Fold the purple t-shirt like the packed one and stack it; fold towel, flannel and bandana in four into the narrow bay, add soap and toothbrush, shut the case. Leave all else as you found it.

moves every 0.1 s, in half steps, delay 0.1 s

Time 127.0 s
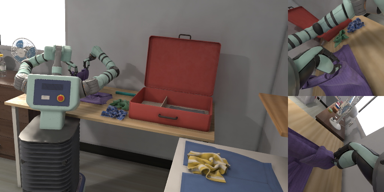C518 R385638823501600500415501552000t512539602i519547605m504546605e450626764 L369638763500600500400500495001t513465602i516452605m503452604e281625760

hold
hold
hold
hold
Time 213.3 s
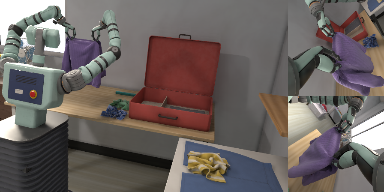C518 R416562724501599517407494536000t510536603i517547605m503550605e454572664 L371562725500599517405505469001t514464603i523452605m504449606e284555704

B476547512
B478543511
B481538510
B483533509
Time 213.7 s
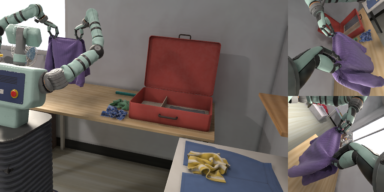C518 R388562723500599517406494533000t510536603i517547605m503550605e428572664 L343562722499599517406506465001t514464603i523452605m504449606e258555698

B485529508
B488524506
B491518505
B494513504
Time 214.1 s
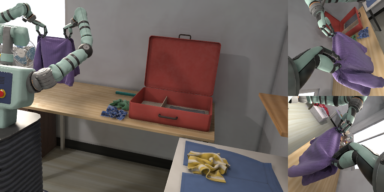C518 R371562721500599517405494530000t510536603i517547605m503550605e412572663 L325562720499598517407506463001t514464603i523452605m504449606e241555694

B496508502
hold
hold
R504498495
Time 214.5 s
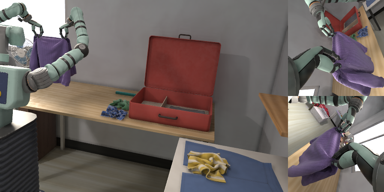C518 R366562721500599517405494530000t510536603i517547605m503550605e408572663 L320562719499599517408506462001t514464603i523452605m504449606e236555692

hold
R492500488497502500500 L492502494497502500500
R482510472494508501500 L483512483494508501500
R478518458492512501500 L478518477492512501500
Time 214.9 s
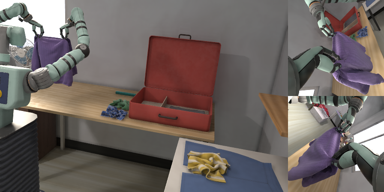C518 R366563720499599516405494530000t510536603i517547605m503550605e408573663 L321563719499599516407505463001t514464603i523452605m504449606e236555692

R477520452489512501500t506525487 L476520475489512501500
R477522455487512503500 L476520475489512501500
R477522455487512503500 L478522477487514503500
R476522454487514503500i500482491 L478522477486514501500
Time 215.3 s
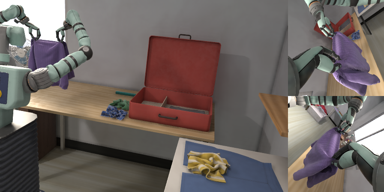C518 R361568711500600509408496539000t510536603i517547605m503550605e415575659 L316568714499600509404502471001t514464603i523452605m504449606e230558693

R476522454489514501500 L478520477487512500500
R476520454487512500500 L478520474489512501500
R476520454486512501500 L476520475487512503500
R476520454487512503500 L478520477487514503500
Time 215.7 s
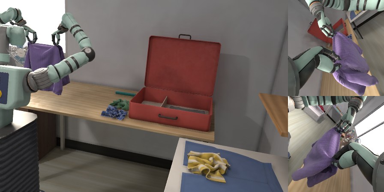C518 R356573701500600501413499549000t509536603i516547605m503550605e419576654 L312573708499600500402499481001t514464603i523452605m504449606e225562694

R477522455487512503500 L479522478489514501500
R482524459489510501500 L482526478489510501500
R487530466490504502500 L486532476490504502500
R490536471490502502500 L489536475490502502500
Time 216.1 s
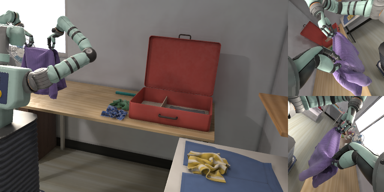C518 R352579692498600492417503556000t509536603i516547605m503550605e422576650 L307579703498600492401497490000t514464603i523452605m504449606e220566695

R493540474490500502500 L494538476490500502500
R495538475490500502500 L494538476492500504500
R495538475490500502500 L494538476492500504500
R493538474490498502500 L494538476490500502500
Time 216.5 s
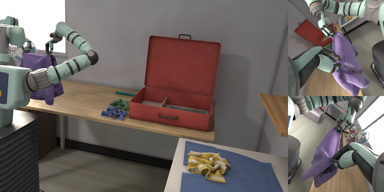C518 R350588687496599485418505557000t509536603i516547605m503550605e425580648 L305588698496599485401495491000t514464603i523452605m504449606e217570695

R493540474490500502500 L492540475490500502500
R495540475490500502500 L492538475490500502500e488510498
R495538475490500502500 L494538476490500502500
R493538474490500502500 L495538475492500504500
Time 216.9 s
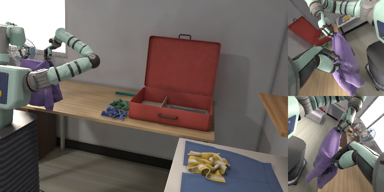C518 R349597681494597478418507556000t509536603i516547605m503550605e428584646 L304597693495597478401493492000t514464603i523453605m504449606e213573695

R493540474490500502500 L494540476492500504500
R495538481493500502500 L494540482493500502500
R498536490 L496538489496500502500
R500536497 L500536497
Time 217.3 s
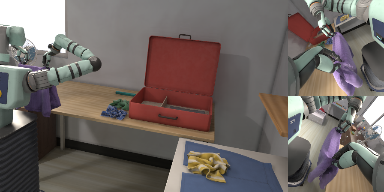C518 R347606677492596472418509556000t509536603i516547605m503550605e431588644 L303606688493596473401490492000t513463602i523454604m504449606e211576695

R501536498 L500536500
R501536498 L500536500
R498534499 L500534500
R498528499 L498528499
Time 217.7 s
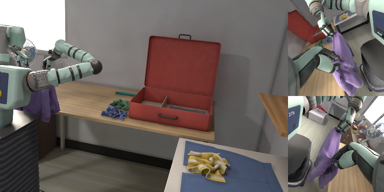C518 R347615677492596472418509556000t509536603i516547605m503550605e432592643 L303615688492596472401490493000t513463602i523454604m504449606e211579696

hold
R500500497 L498500499
hold
hold
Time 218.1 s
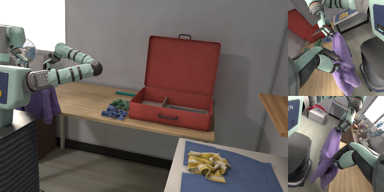C518 R347619677492596472418509556000t509536603i516547605m503550605e432594643 L303619688492596472401490493000t513463602i523454604m504449606e210581697

R498514499498498499500 L497514500
R497530500 L496532502500498500500
R498536499 L496536502
R500532500501500498500 L497532503
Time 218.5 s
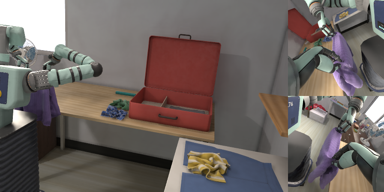C518 R347622677493595471417510555000t509536603i516547605m503550605e432596644 L303622689493596472401490492000t513463602i523454604m504449606e210583697

R506520518504500498500 L503520518503500500500
R510506535506500499500 L509506533506500499500
R511500543507500498500 L511502543507500498500i494515493e511502509
R511500543507500498500 L510500545507500498500
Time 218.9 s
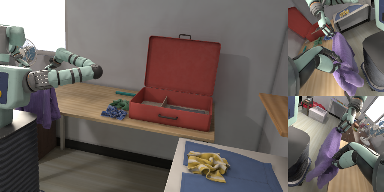C518 R348627681493596473417509555000t509536603i516547605m503550605e433600645 L303627693493596473401490492000t512462602i522455604m504449606e210586699

R511500543507500498500 L510498545507500498500
R511500543508500496500 L511498543508500499500
R511498543508500496500 L511500543508500499500
R511498543507500498500 L510500542507500498500
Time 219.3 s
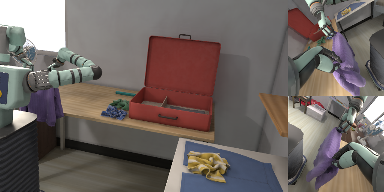C518 R351628691495597478417508555000t509536603i516547605m503550605e431602649 L306628703494597478401492492000t511462602i522455604m504449606e213587701

R511500543507500498500 L510500545507498498500
R513500544507500498500 L510500545508498499500
R513498544507500498500 L510498545508500499500
R511498543508500496500 L511498543507500498500
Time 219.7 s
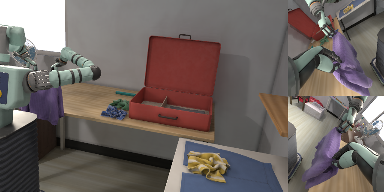C518 R353629702496598482417507555000t509536603i516547605m503550605e429603652 L309629713495598482401494491000t511462602i522455604m504449606e217589704

R511500543510500498500 L511500543507500498500
R512500541508502499500 L511500543508500496500
R512498541507502498500 L510498545510498498500
R511498543508500496500 L510498545508498499500
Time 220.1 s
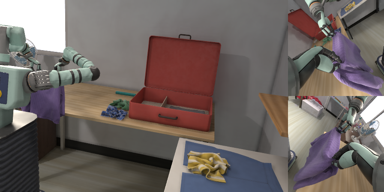C518 R356629712497599487417505556000t509536603i516547605m503550605e427605656 L311629723497599487400496491000t511462602i522455604m504449606e220591706

R511498543508500496500 L510498542507500498500
R511500543507500498500 L510500542507500498500
R511500543508500499500 L510500545508500499500
R511500543508500499500 L510500545508500499500
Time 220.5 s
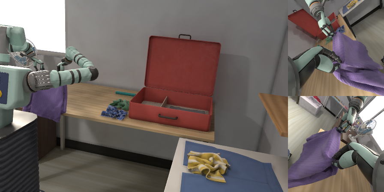C518 R358630722498600491417503556000t509536603i516547605m503550605e423607660 L314630733498600491400497491000t511462602i522455604m504449606e224593709

R511498543508500496500 L511498543507500498500e528504510
R513498544508500496500 L511498543508498496500
R511498543507500498500 L510498545510498498500
R511500540507502498500 L508500540508500499500
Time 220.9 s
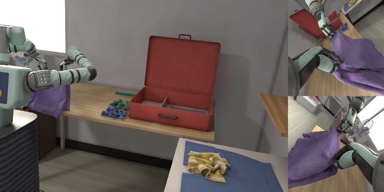C518 R361631732499600496417502556000t509536603i516547605m503550605e420608664 L317631744499600496400499491000t511462602i522455604m504449606e230594711

R506498524 L506498524
hold
hold
hold
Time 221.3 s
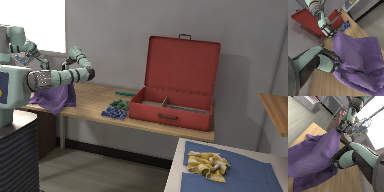C518 R362631738500600499418501557000t509536603i516547605m503550605e417608666 L318631750500600499400500491000t511462602i522455604m504449606e233595712

hold
R501498498
hold
L498498499
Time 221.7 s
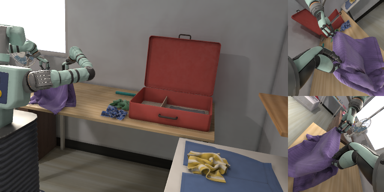C518 R362631738500600499418501557000t509536603i516547605m503550605e417608666 L318631750500600500400500491000t511462602i522455604m504449606e233595712

hold
hold
hold
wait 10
R502510504 L499510504
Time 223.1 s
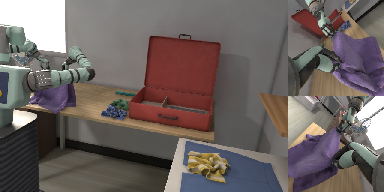C518 R362631738500600499418500557000t509536603i516547605m503550605e417608666 L318631750500600500400500491000t511462602i522455604m504449606e233595712

R504524511501500498500 L501524511
R506530515 L503530515
R506530515502500501500 L503530515
R504530514 L503530513
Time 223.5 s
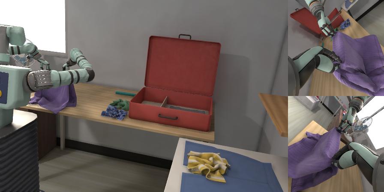C518 R363636740501600500418501557000t509536603i516547605m503550605e417611667 L319636752500600500400500491000t511462602i522455604m504449606e234598713

R505530512 L503530513
R504530514501500498500 L503530513
R504528514 L503528513503498500500
R502516507 L499516507
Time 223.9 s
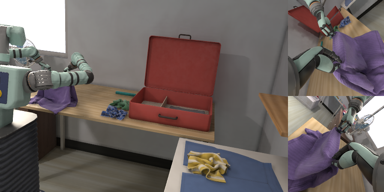C518 R364643744500600500417500556000t509536603i516547605m503550605e415616668 L320643756500600500400500491000t511462602i522455604m504449606e237603714

hold
R501498496
hold
L500498497
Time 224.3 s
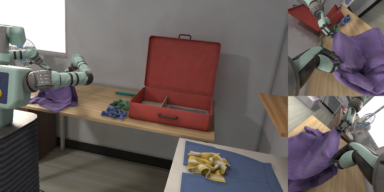C518 R365646745500600500417500556000t509536603i516547605m503550605e414617669 L320646757500600501401500490000t511462602i522455604m504449606e237604714

B502501500
B510500499
B523500498
B535500497
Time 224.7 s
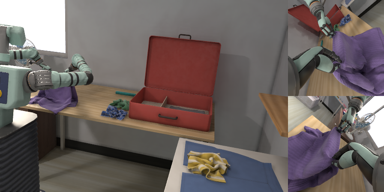C518 R365645746501600501417500556000t509536603i516547605m503550605e415617670 L320645758500600501400500490000t511462602i522455604m504449606e238604716

B541500497
B539499497
L497492495 B532499497
B518500498
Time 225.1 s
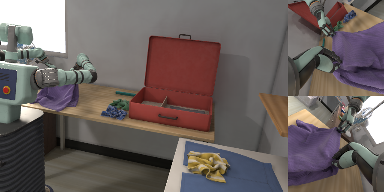C518 R371647764500600500418500557000t509536603i516547605m503550605e419617685 L326647776500600500400500491000t511462602i522455604m504449606e243605732

hold
hold
hold
hold
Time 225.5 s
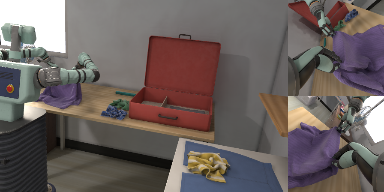C518 R372645766501600501418500557000t509536603i516547605m503550605e421617689 L327645778500600501400500491000t511462602i522455604m504449606e244604737

hold
hold
hold
R498492493
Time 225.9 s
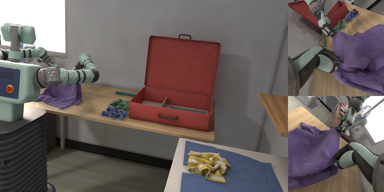C518 R372646767500600500418500557000t509536603i516547605m503550605e421617689 L328646779500600500400500491000t511462602i522455604m504449606e244604737

hold
hold
R502518507500502500500 L499518507500498500500
R504536514500504500500 L499536514500496500500
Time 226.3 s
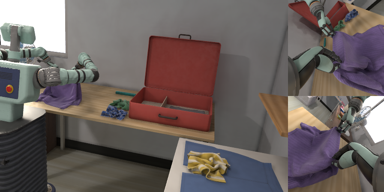C518 R372646766500600501418500557000t509536603i516547605m503550605e421617689 L327646778500600501400500491000t511462602i522455604m504449606e244604737

R506542515500504500500 L496544517500494500500
R504544514500504500500 L494542516500494500500
R504542514500504500500 L496542515500494500500
R504542514500504500500 L494542516
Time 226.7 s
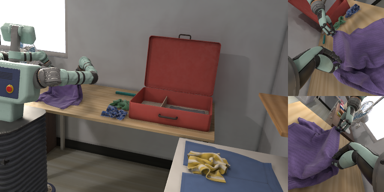C518 R373655770500600500420500560000t509536603i516547605m503550605e418622690 L327655782500600500401500488000t511462602i522455604m504449606e246610737

R506544515500506500500 L494544516500496500500
R506544515501506498500 L496542517500494500500t505479489
R506542515 L496542517502494501500
R507542514501504498500 L494542516502494501500i495514493m500513494
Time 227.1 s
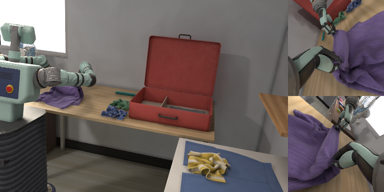C518 R374665774500600500422500562000t509536603i516547605m503550605e415627692 L327665786500600499401500485000t511461602i522455604m504448606e249616737

R508534512500506500500 L494534516500494500500
R511526512 L494524516i496516493
R511522512501504498500 L496522515503496500500i501517492
R510522510 L496522515
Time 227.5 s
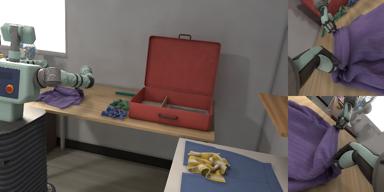C518 R375673778499600500423499564000t509536603i516547605m503550605e411630693 L327673790500600499402500482000t507461601i516454604m503447607e252621737

R511522509500504497500 L496522515502496501500t508479489
R512522510 L494522516i500517492
R514524511501504498500 L496522515502496501500
R512524510i501481491 L494522516502494501500
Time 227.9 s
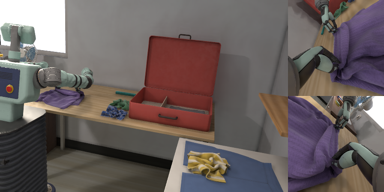C518 R376678781499600500425500566001t509536603i516548605m503551606e407632695 L327679794501600500402501480000t507461602i516454605m503447607e257624736

R512522510500504497500 L492522516
R514520509 L491520514502496501500m501515493
R510512503 L492512509
hold
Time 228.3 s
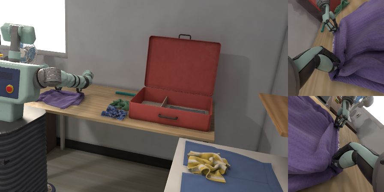C518 R378684784499600500426499567001t509536603i517548605m503552606e402633698 L328684797501600500402501478000t507460602i518454605m503446607e262627736

hold
hold
R509500495 L490498500500498503500
Rt506519490i500485493m500489495 L489498501t508484492i499514493m501514494
R512500495500502497500t505505498i500494498m500495498 L487498503t506498499i500504498m501508497
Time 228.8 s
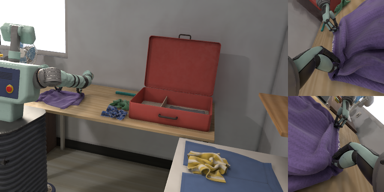C518 R378684784499600500426499567001t509536603i517548605m503552606e401633698 L327684797501600500403501477000t508460602i518454605m503446607e263627735

Rt504494501i500501500m500498499 Lt505508502i500498500m501505498
R511500493t502487502i499506500m500503500 L487498500t505516503i500491501m500500498
R508498494498502499500t501490501i499500499m500498499 L488496498500498503500t505512502i500497500m500504498
R504496495t500489500i499506499m500504499 Lt503513501i500492500m500497498
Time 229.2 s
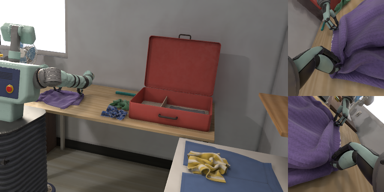C518 R380684784500600500427500568011t513529604i518553606m503553606e402633697 L326684798500600500403500477011t512470604i518448605m503446606e262627735

R502496494t500497500i499502499m501501499 L494494498t501504501i500496500m500500499
R502496494t500494500i500508499m501507499 L494496498502498501500t500509500i499491499m500493499
R502494494t500497500i500506500m500504500 L495494496t499505500i499496500m500496500
R502484494501502498500t500494500i500509500m500506501 L494484495t499509500i500495500m500491500
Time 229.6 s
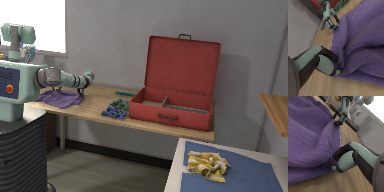C518 R381684784500600500427501568023t513522604i517558604m504557604e403633697 L325684798499600500403499476025t513479605i518441605m504443604e261627736

R504474493501504498500t500496500i500505500 L494474495500498500500i500499500m500494500
R502468491t500496500i500502500m500504500 L494468495t500503500i500498500e493480505
R504468493500502500500t500497500i501500501m500503500 L494468495500498500500m500499501
R502468494500504500500 L494468495500496500500t500499500
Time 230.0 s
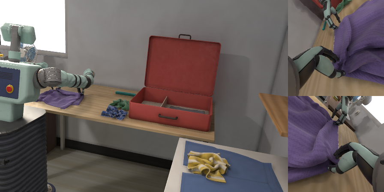C518 R382679783501600500428501570033t512517604i517564605m504562605e406632696 L324679798499600500403499475036t513486605i517438605m503436605e258624736

R503466490500506500500t500498500 L494466492500494500500i500499500
R503458468500510500500 L482458475500488500500
R506450445500518500500m500501500e567482457 L469448453500482500500t500501500i500499500
R506444433499522502500e571474449 L462442442500478500500
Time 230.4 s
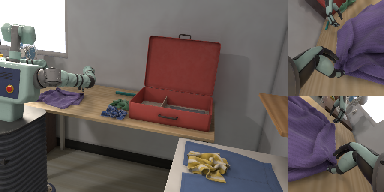C518 R383672779502600500433501574036t512515604i518564606m504563605e413630693 L321672795498600501405499468036t513485605i517437605m503436606e251619737

R505444429499522502500t500499500i500501500m500501500e562470450 L462442442500478500500i500499500m500499500
R505446431499522502500 L462446445498478499500
R507448435499522502500t500499500m500501500 L462448445498478499500i500499500
R507448435499522502500 L462446445497478500500
